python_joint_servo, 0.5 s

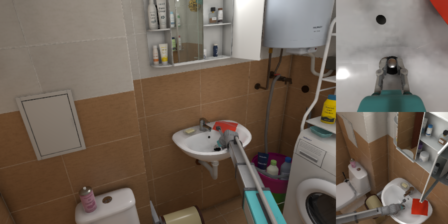R joints 70 142 184 22 -51 147, 419 -853 760, 49 -49 -72, -70 -71 0, 19. Torso joints 401. Camera 172 364 1531, 40 -83 -38, -91 -40 -8
arm.servo_j([1.225, 0.142, 0.184, 0.387, -0.895, 2.560])
arm.gripper.move(0.019)
torso.move(0.401)

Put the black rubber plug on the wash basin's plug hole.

arm.servo_j([1.225, 0.141, 0.182, 0.387, -0.894, 2.559])
arm.gripper.move(0.001)
torso.move(0.398)
